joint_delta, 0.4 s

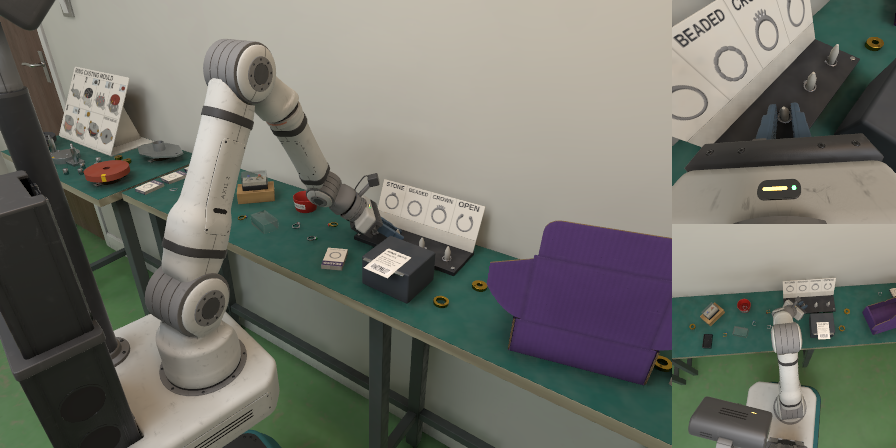R joints -13 23 128 -102 39 -37, 593 -12 831, 62 -48 -62, -60 -80 1, 19. Torso joints 352. Base. Camera -162 -683 1442, 56 67 -50, 76 -65 -3

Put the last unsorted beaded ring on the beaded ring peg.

R500500500501500498518 B500500500
